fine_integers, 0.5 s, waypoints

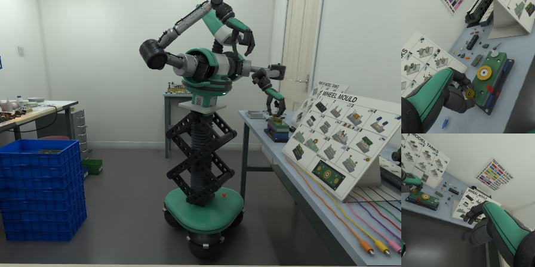R 334 -345 1202, 1 0 -100, 97 26 1, 24, tips 15 27 125, 23 66 126, 6 67 125, -10 40 66, -21 39 59. L 416 -24 907, 0 0 -100, -100 4 0, 22, tips 15 -27 124, 24 -63 125, 6 -65 125, -10 -40 66, -21 -39 60. Base. Camera 743 -1418 1164, -47 84 -26, 87 49 2
33404,-34476,120239,19082,24877,147,2404,1514,2717,12465,2342,6575,12557,597,6668,12503,-989,4021,6585,-2092,3915,5939,41604,-2424,90723,-21783,22603,-34,2223,1540,-2685,12428,2384,-6337,12529,609,-6480,12499,-980,-4004,6592,-2146,-3887,5951,0,0,0

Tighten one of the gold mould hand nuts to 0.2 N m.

33411,-34418,120230,19211,24826,139,2390,1522,2682,12463,2341,6588,12560,593,6588,12509,-998,4029,6496,-2090,3869,5930,41599,-2301,90680,-8784,30101,50,238,1739,-5809,11188,2123,-4870,11975,512,-5117,11846,-976,-4007,6077,-1984,-3909,5495,14,1,3
